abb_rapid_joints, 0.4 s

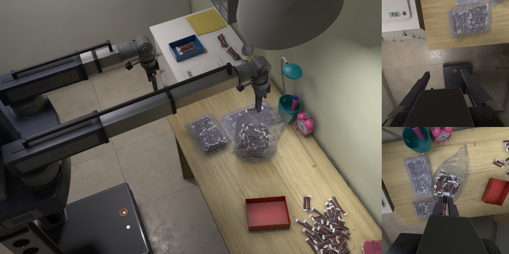R joints -2 236 236 0 -90 15, 923 -143 1049, 0 0 -100, -23 -97 0, 13. L joints 0 41 69 0 -90 0, 561 170 1049, 0 0 -100, 0 -100 0, 80. Torso joints 798. Camera 376 -1064 2342, 16 58 -80, 93 -36 -8
T_ROB_R: MoveAbsJ [-1.8,235.9,235.9,-0.2,-89.7,15.2], vmax, fine, tool0;
T_ROB_R: g_MoveTo 13.2;
T_ROB_L: MoveAbsJ [0.0,41.1,68.8,0.0,-90.0,0.0], vmax, fine, tool0;
T_ROB_L: g_MoveTo 80.0;
Set_torso [798.4];

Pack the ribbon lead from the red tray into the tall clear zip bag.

T_ROB_R: MoveAbsJ [-2.2,235.5,235.5,-0.1,-89.4,17.9], vmax, fine, tool0;
T_ROB_R: g_MoveTo 8.7;
